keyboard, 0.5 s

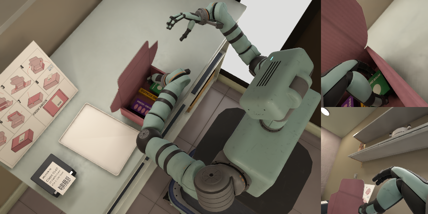R 84 1074 775, -62 38 -69, -68 -70 22, 60, tips 13 3 105, 18 76 106, 4 76 105. L 19 1315 665, 0 100 0, 85 0 -53, 50, tips 11 -8 104, 18 -69 105, 4 -71 105. Base. Camera 2162, 2 92 39, 100 -2 0

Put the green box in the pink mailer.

R> x1 L> a1 f8 x15 thumb 2 0 0
